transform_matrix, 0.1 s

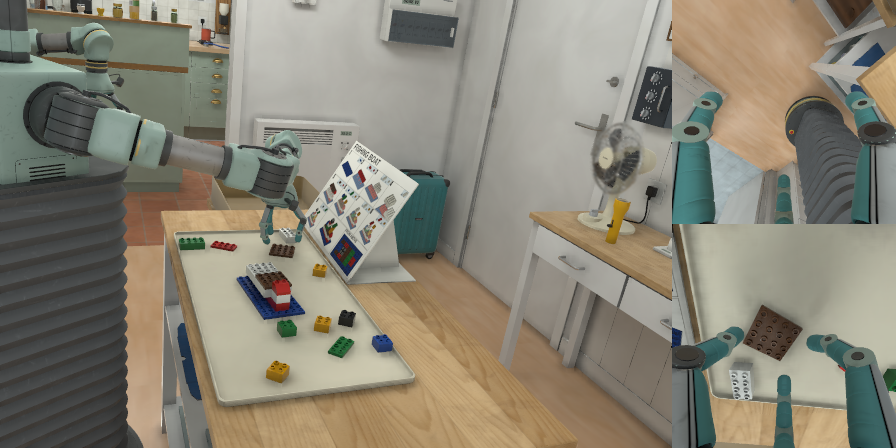R 571 -222 53, 0 0 -100, -63 78 0, 73, tips 0 -58 147, 33 19 148, -32 19 148. L 417 408 229, 0 0 -100, 70 -71 0, 142, tips 0 82 147, 71 -41 147, -71 -41 147. Base. Camera -472 -1247 648, 73 58 -35, 65 -75 12
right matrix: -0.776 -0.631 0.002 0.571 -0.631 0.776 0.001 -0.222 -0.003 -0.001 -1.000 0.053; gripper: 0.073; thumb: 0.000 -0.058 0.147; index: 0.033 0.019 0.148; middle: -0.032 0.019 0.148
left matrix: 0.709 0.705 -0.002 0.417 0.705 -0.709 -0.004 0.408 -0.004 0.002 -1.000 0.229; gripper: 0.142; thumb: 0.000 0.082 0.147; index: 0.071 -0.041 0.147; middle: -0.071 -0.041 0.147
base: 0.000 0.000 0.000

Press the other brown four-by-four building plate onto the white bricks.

right matrix: -0.776 -0.631 0.002 0.571 -0.631 0.776 0.001 -0.222 -0.002 -0.001 -1.000 0.053; gripper: 0.058; index: 0.022 0.013 0.147; middle: -0.021 0.012 0.147
left matrix: 0.709 0.705 -0.003 0.416 0.705 -0.709 -0.004 0.408 -0.005 0.001 -1.000 0.229
